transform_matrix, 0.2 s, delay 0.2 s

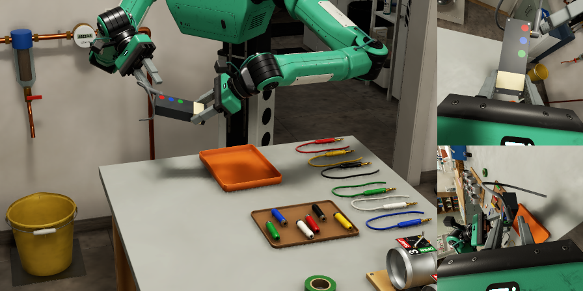R 675 217 1129, 22 77 -60, 8 -62 -78, 28. L 646 331 1070, 29 -76 -58, -77 -55 34, 45. Camera 2023 1330 1752, -75 -51 -41, -56 83 0
right matrix: 0.973 0.076 0.219 0.675 -0.126 -0.622 0.773 0.217 0.195 -0.780 -0.595 1.129; gripper: 0.028
left matrix: 0.572 -0.767 0.291 0.646 -0.345 -0.546 -0.763 0.331 0.744 0.337 -0.577 1.070; gripper: 0.045

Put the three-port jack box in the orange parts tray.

right matrix: 0.974 0.074 0.214 0.663 -0.123 -0.618 0.776 0.175 0.189 -0.783 -0.593 1.161; gripper: 0.040
left matrix: 0.443 -0.877 0.189 0.620 -0.511 -0.420 -0.750 0.365 0.737 0.236 -0.634 1.054; gripper: 0.035
